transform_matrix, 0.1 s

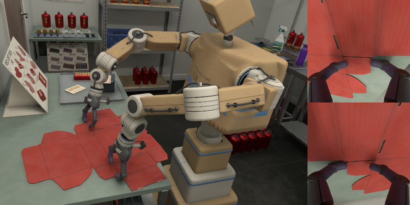R 575 -130 7, 26 25 -93, -27 95 18, 49, tips 0 -34 131, 0 32 131. L 507 179 6, 24 -14 -96, -17 97 -18, 50, tips 0 34 131, 0 -32 131. Base. Camera 640 884 685, -31 -83 -47, -95 30 10
right matrix: -0.925 -0.273 0.262 0.575 -0.208 0.945 0.251 -0.130 -0.317 0.178 -0.932 0.007; gripper: 0.049; thumb: 0.000 -0.034 0.131; index: 0.000 0.032 0.131
left matrix: -0.956 -0.175 0.235 0.507 -0.212 0.967 -0.141 0.179 -0.203 -0.185 -0.962 0.006; gripper: 0.050; thumb: 0.000 0.034 0.131; index: 0.000 -0.032 0.131
base: 0.000 0.000 0.000

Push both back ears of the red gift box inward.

right matrix: -0.970 -0.149 0.192 0.553 -0.108 0.972 0.210 -0.142 -0.218 0.183 -0.959 0.006; gripper: 0.048; thumb: 0.000 -0.033 0.131; index: 0.000 0.032 0.130
left matrix: -0.973 -0.066 0.222 0.519 -0.105 0.980 -0.168 0.169 -0.207 -0.186 -0.960 0.007; gripper: 0.047; thumb: 0.000 0.032 0.130
